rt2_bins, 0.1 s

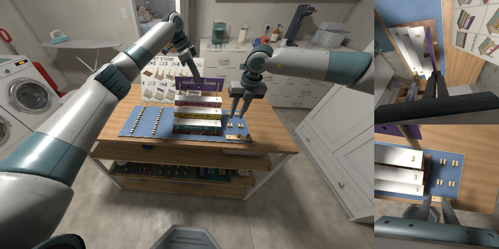R 618 -193 987, 9 1 -100, -1 -100 -1, 32. L 770 -14 1076, -1 -47 -88, 100 -1 0, 6. Base. Head 4 45. Camera 137 5 1391, 70 5 -71, 7 -100 0

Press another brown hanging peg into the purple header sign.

0 125 123 121 127 143 128 191 128 128 128 128 128 128 255 128 128 128 128 128
